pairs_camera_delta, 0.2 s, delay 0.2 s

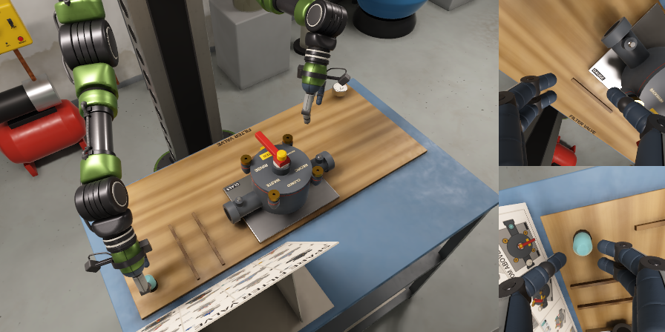R -240 248 854, 4 60 80, -42 -71 56, 36, tips 0 -27 145, 12 26 147, -12 26 146. L 167 -155 1014, 6 60 80, -36 76 -54, 59, tips 0 39 145, 12 -37 146, -12 -38 147. Base. Camera 903, -5 -61 -79

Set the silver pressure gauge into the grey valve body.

R: position x=+0 y=+0 z=+0 grip=+1 thumb thumb_x=+0 thumb_y=+0 thumb_z=+0 index index_x=+0 index_y=+0 index_z=+0 middle middle_x=+0 middle_y=+0 middle_z=+0 | L: position x=+52 y=-51 z=+84 rotation rx=-0.3 ry=-1.7 rz=-2.0 grip=+1 thumb thumb_x=+0 thumb_y=+0 thumb_z=+0 index index_x=+0 index_y=+0 index_z=+0 middle middle_x=+0 middle_y=+0 middle_z=+0 | base forward=+0 left=+0 turn_left=+0.0
